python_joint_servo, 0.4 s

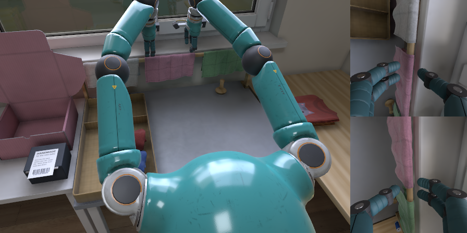R joints 149 33 -73 34 83 -96 32, 727 -81 275, 41 -2 -91, 91 -1 41, 29, tips 0 -23 145, 12 23 147, -12 22 147. L joints 153 38 -92 38 -80 90 33, 726 100 275, 41 1 -91, 91 1 41, 29, tips 0 24 146, 12 -22 147, -12 -22 146. Torso joints 263. Base. Camera -224 179 721, 74 -15 -65, -20 -98 0
right.servo_j([2.596, 0.579, -1.273, 0.586, 1.444, -1.677, 0.567])
right.gripper.move(0.029)
right.move_thumb(0.000, -0.023, 0.145)
right.move_index(0.012, 0.023, 0.147)
right.move_middle(-0.012, 0.022, 0.147)
left.servo_j([2.678, 0.665, -1.598, 0.666, -1.389, 1.570, 0.569])
left.gripper.move(0.029)
left.move_thumb(0.000, 0.024, 0.146)
left.move_index(0.012, -0.022, 0.147)
left.move_middle(-0.012, -0.022, 0.146)
torso.move(0.263)
base.move(0.000, 0.000, 0.000)

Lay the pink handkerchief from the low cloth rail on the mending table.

right.servo_j([2.589, 0.580, -1.272, 0.590, 1.442, -1.669, 0.571])
right.gripper.move(0.023)
right.move_thumb(0.000, -0.021, 0.145)
right.move_index(0.012, 0.020, 0.146)
right.move_middle(-0.012, 0.020, 0.146)
left.servo_j([2.672, 0.663, -1.598, 0.665, -1.391, 1.564, 0.567])
left.gripper.move(0.021)
left.move_thumb(0.000, 0.020, 0.145)
left.move_index(0.012, -0.019, 0.146)
left.move_middle(-0.012, -0.020, 0.146)
